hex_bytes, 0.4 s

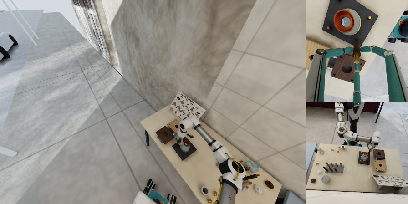R 248 982 430, -1 100 0, -87 -1 -49, 22, tips 0 -18 199, 15 8 199, -15 9 199. Base. Camera 1150, 0 71 70, 100 0 0

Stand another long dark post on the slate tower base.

81C7F052C800800800CE38007DF80D81E8118007E4810800800800800
